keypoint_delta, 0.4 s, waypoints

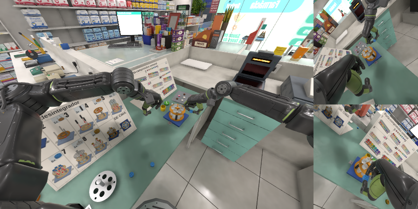R 200 433 432, 0 100 -1, -76 0 65, 7, tips 17 31 106, 18 62 107, 6 44 65, -10 42 57, -22 41 52. L -18 352 355, 0 100 0, -72 0 -70, 17, tips 17 -25 107, 17 -69 108, 6 -44 74, -10 -40 66, -22 -39 60. Base. Camera 553, 0 65 76, 100 0 0

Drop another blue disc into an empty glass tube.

R449516542499501504506501499t500502498i501496498m500500500r500500500l501499501 L499500500497500498504500504t500500500i500500499m500500500r500500500l500500500 B500500500
